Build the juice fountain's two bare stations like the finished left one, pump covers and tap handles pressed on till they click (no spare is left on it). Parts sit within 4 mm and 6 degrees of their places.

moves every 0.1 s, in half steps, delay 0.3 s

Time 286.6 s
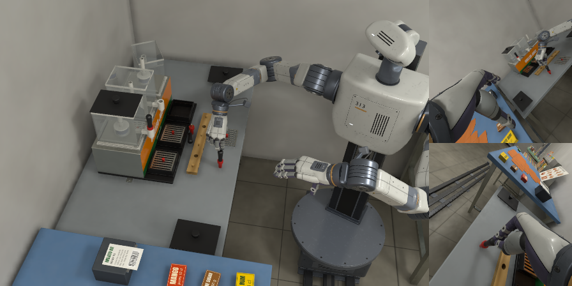C546 R509851575499600500483500401000t514540624i524550625m506552625r490541561l478540556e564817658 L562768466469593519580536452096t515512623i521394624m504394625r487393622l472396602e657782456

R505504502490476527500t501498500r500500502
R505504502489474527500t501500500i499501500r500500502l500500501
R504504505489474527500
R504502503490474529500
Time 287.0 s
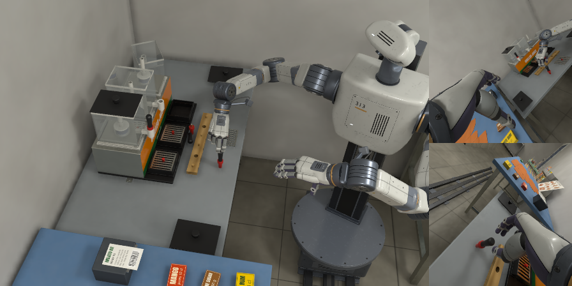C546 R509850575488599495494494400034t514522624i525570625m507571625r490541564l478539559e568820659 L562768466469593519580536452096t515512623i521394624m504394625r487393622l472396602e657782456

R504502503490474529500
R504504503490472529500
R503506505489474527500
R503504505489474527500
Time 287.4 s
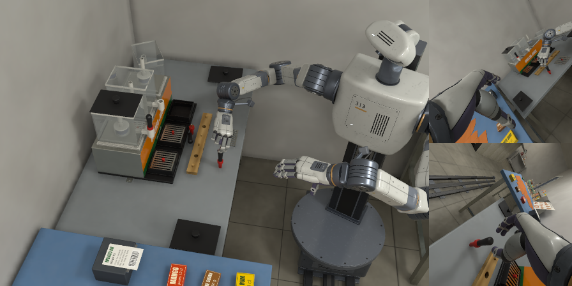C546 R509850575471594484514488402034t515522624i524571625m507571625r490541566l478539560e576824659 L562768466469593519580536452096t515512623i521394624m504394625r487393622l472396602e657782456

R502504504489474527500
R502504504491474528500
R502506504491474528500
R502506504490472529500
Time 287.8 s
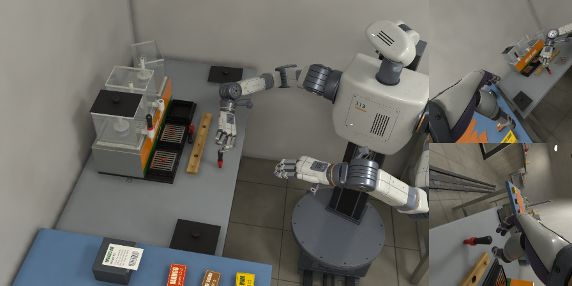C546 R509851575457585471534485407034t515522624i524571625m507571625r490541566l478539560e582828658 L562768466469593519580536452096t515512623i521394624m504394625r487393622l472396602e657782456

R502506504489472527500
R502506504490474529500
R502504504490474529500
R502504504490474529500
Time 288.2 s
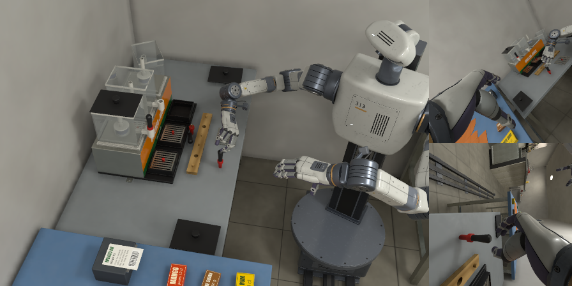C546 R509851575448573456553488416034t515522624i524571625m507571625r490541566l478539560e587832656 L562768466469593519580536452096t515512623i521394624m504394625r487393622l472396602e657782456

R500504504491476524500
R499506503494480520500
R499504503496486515500
R500502500497492508500
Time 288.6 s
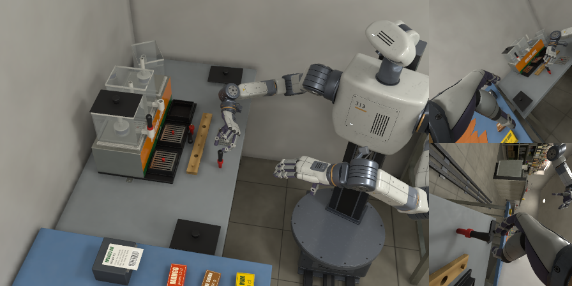C546 R510851575444558441569494428034t515522624i524571625m507571625r490541566l478539560e589835653 L562768466469593519580536452096t515512623i521394624m504394625r487393622l472396602e657782456

R500500500
hold
R500500500500500500500
hold
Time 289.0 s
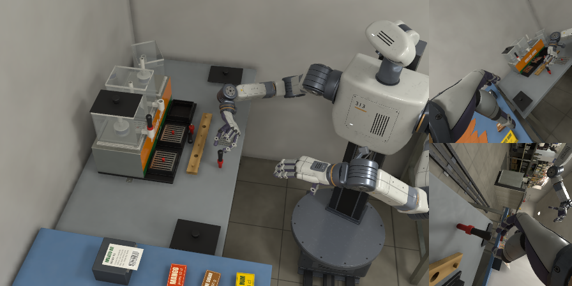C546 R509852576444550434577500436034t515522624i524571625m507571625r490541566l478539560e589837651 L562768466469593519580536452096t515512623i521394624m504394625r487393622l472396602e657782456

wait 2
R501516497
R500532496
R501542497
R500540500
R500528500
R500514500
